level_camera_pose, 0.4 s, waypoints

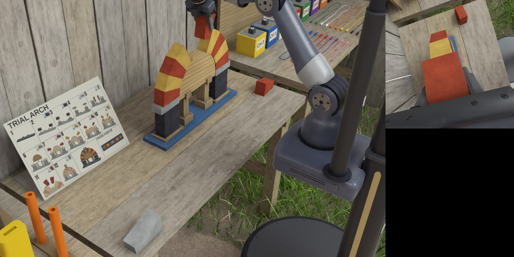R 55 788 1774, 21 94 27, 80 -1 -59, 50. Base. Camera 1197, 0 59 81, 100 -1 0
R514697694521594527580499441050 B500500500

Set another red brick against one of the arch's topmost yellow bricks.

R513697696521594528581499441041
